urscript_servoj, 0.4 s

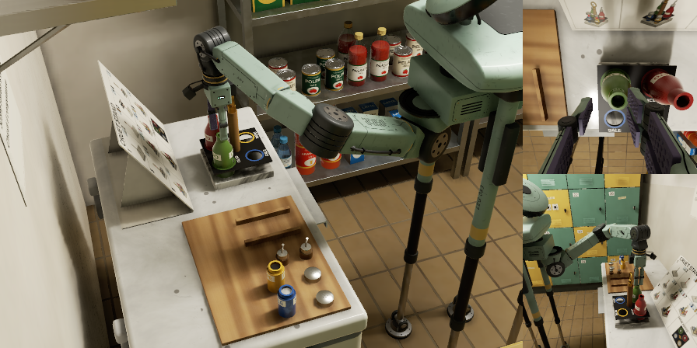R joints -25 116 79 87 64 102 -67, 695 -208 185, 0 0 -100, 0 -100 0, 43. Torso joints 610. Camera 982 1162 1181, -21 -74 -64, -95 31 -4
servoj([-0.4339, 2.0279, 1.3734, 1.5148, 1.1148, 1.7720, -1.1728])
rq_move(163)
set_torso([0.610])

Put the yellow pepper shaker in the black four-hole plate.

servoj([-0.7541, 2.0248, 1.2441, 1.6965, 1.1235, 1.7714, -1.0639])
rq_move(135)
